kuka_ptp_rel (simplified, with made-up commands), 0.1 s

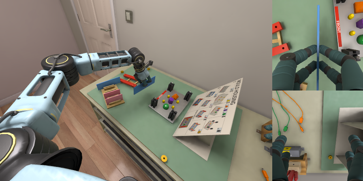R joints -25 119 30 108 116 -84 -46, 432 -340 274, 0 0 -100, 24 97 0, 112, tips 19 -66 131, 19 66 131, -19 66 131, -19 -66 131. L joints 91 44 -97 80 -93 64 -77, 619 221 151, 31 -13 -94, -41 -91 -1, 0, tips 19 7 129, 19 -6 130, -19 -6 131, -19 7 130. Torso joints 704. Base. Head 27 45. Camera 127 36 606, 63 32 -71, 45 -89 0

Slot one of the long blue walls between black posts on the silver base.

L: PTP_REL {A1 -0.14, A2 -4.15, A3 0.07, A4 -2.98, A5 -0.63, A6 0.23, A7 2.71}
L: GRIP(0.4)
